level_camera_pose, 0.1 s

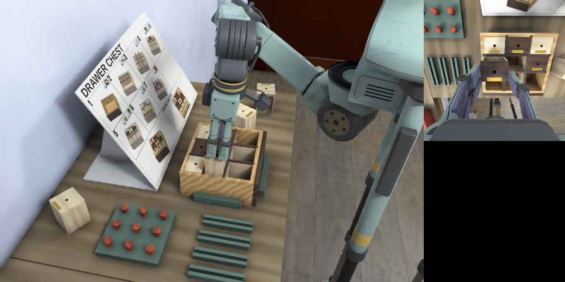R 19 568 658, -9 100 2, 21 0 98, 51. Base. Camera 720, 0 65 76, 100 0 0
R505642414491600502521500598051 B500500500

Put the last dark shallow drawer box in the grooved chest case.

R505646414491600502521500598041
